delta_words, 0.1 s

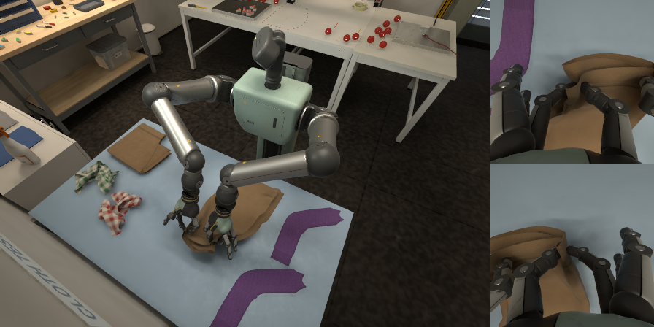R -239 897 352, -23 88 -41, -88 -1 48, 2, tips 0 -22 143, 23 79 145, 0 -2 143, -23 78 145. L -111 903 299, -22 88 -41, -87 1 49, 1, tips 0 21 144, 23 -80 144, 0 2 144, -23 -77 146. Base. Camera 1824, 0 80 60, 100 0 0

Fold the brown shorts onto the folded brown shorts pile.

R right 1 up 15 away 3 tipnear 4 tipleft 3 close 2t500514495i500499500m500482489r500500500 L right 1 up 15 away 3 tipnear 4 tipleft 3 close 1t500486495i500502501m500520487r500499499 B500500500
